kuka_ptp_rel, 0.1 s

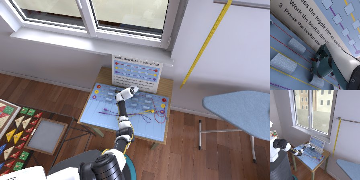R joints 25 20 60 -9 -56 31, 535 -481 0, -9 -13 -99, 82 -57 0, 3, tips 18 34 106, 19 60 108, 6 43 74, -10 40 66, -21 39 59. Torso joints 359. Base. Camera -10 -294 1118, 45 -17 -88, -36 -93 -1

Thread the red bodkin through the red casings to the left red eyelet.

GRIP(0.0)
SET_index({index_x -0.5, index_y -1.6, index_z 0.0})
